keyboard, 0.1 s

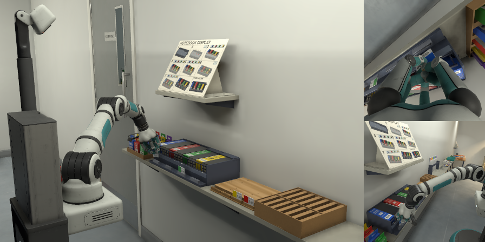R -159 562 2045, 35 92 19, 77 -39 51, 2, tips 0 -3 143, -14 4 118, 7 10 148, -6 11 148, 20 7 92. Base. Camera 637, 0 19 98, 100 2 0

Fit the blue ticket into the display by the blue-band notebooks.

> f3 x2
